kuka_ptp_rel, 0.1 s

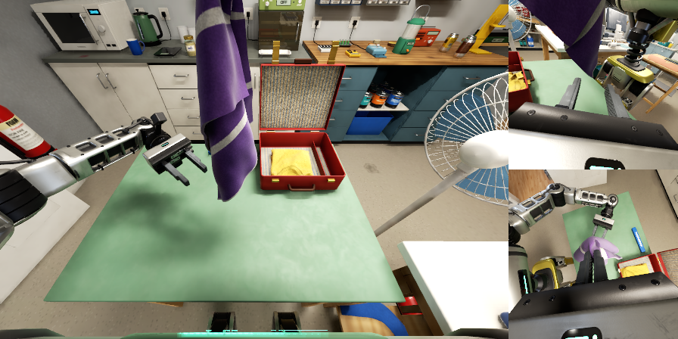R joints 109 21 -55 88 -66 95 -3, 376 16 536, 5 57 -82, 100 -9 0, 4. L joints 60 41 -72 67 -32 103 -104, 392 151 200, -62 -76 -17, -77 63 0, 45. Torso joints 457. Base. Head 0 49. Camera 118 0 528, 66 0 -75, 0 -100 0

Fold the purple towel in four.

R: GRIP(1.9)
L: PTP_REL {A1 -0.05, A2 -0.03, A3 0.00, A4 0.10, A5 -0.02, A6 -0.12, A7 0.03}
